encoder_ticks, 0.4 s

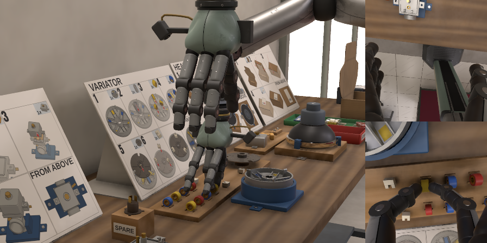R joints 105 27 -121 90 -63 14 65, 577 -156 900, 0 6 -100, 3 100 6, 8, tips 0 -15 145, 23 96 134, 0 10 146, -23 96 134. L joints -22 137 46 125 -72 41 -111, 414 254 1152, 0 0 -100, 0 -100 0, 126, tips 0 76 145, 23 -74 147, 0 -74 147, -23 -74 147. Torso joints 733. Base. Camera 110 1018 1309, 41 -89 -21, -91 -42 0
3239,2352,675,3071,1334,2212,2785,8,0,-15,145,23,96,134,0,10,146,-23,96,134,1794,3603,2570,3468,1225,2519,790,126,0,76,145,23,-74,147,0,-74,147,-23,-74,147,733,0,0,2048

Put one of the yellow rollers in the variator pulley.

3314,2390,700,3139,1280,2253,2734,0,0,-8,143,23,87,141,0,1,143,-23,87,141,1795,3603,2571,3469,1225,2519,790,126,0,76,145,23,-74,147,0,-74,147,-23,-74,147,733,0,0,2048
